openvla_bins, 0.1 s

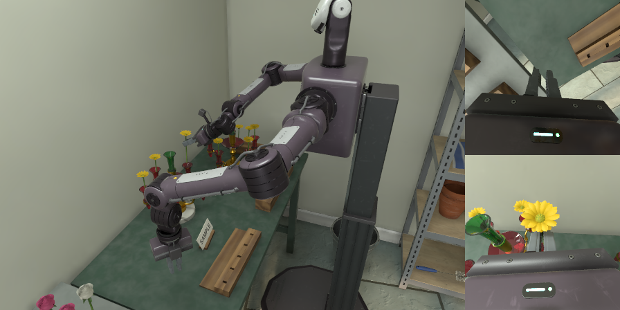R -201 -53 1455, -83 34 45, 25 -50 83, 4. L -171 335 1002, 3 86 51, 90 -24 36, 12. Base. Camera 984, -3 -86 -51

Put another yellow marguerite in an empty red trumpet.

128 128 128 128 128 128 16 128 128 128 128 128 128 29 128 128 128
